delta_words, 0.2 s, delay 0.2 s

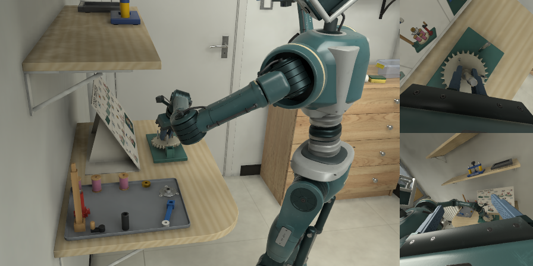R 286 157 1608, -76 7 -65, -64 12 76, 110. L -106 672 1381, -28 89 37, 80 0 61, 21. Base. Camera 729, 2 43 90, 100 -4 0

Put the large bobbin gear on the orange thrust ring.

R right 1 L down 2 close 21 B500500500
